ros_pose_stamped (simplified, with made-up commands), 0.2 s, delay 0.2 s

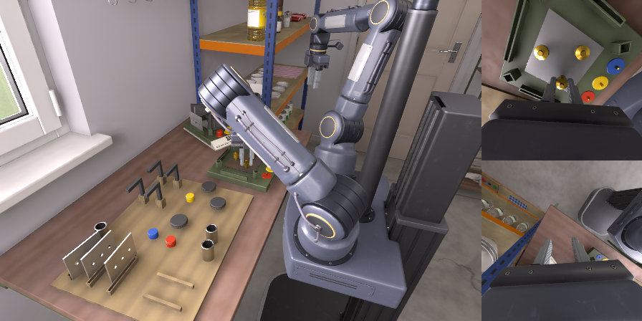R 191 -484 1113, 0 0 -100, -58 82 0, 40. L 357 -124 916, 0 0 -100, -94 -34 0, 22. Base. Camera 112 713 1482, 26 -80 -54, -95 -31 2
right_pose: {position: {x: 0.1909, y: -0.4843, z: 1.1134}, orientation: {x: -0.303, y: 0.953, z: 0.002, w: 0.000}}
right_gripper: {position: 0.0399}
left_pose: {position: {x: 0.3565, y: -0.1244, z: 0.9162}, orientation: {x: -0.817, y: 0.576, z: -0.001, w: 0.000}}
left_gripper: {position: 0.0216}
base: {forward: 0.0000, left: 0.0000, turn_left: 0.000}

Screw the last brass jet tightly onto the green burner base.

right_pose: {position: {x: 0.1913, y: -0.4844, z: 1.1132}, orientation: {x: -0.303, y: 0.953, z: 0.001, w: 0.000}}
left_pose: {position: {x: 0.3574, y: -0.1245, z: 0.9154}, orientation: {x: -0.876, y: 0.481, z: -0.002, w: -0.002}}
left_gripper: {position: 0.0366}
base: {forward: 0.0001, left: 0.0000, turn_left: 0.000}
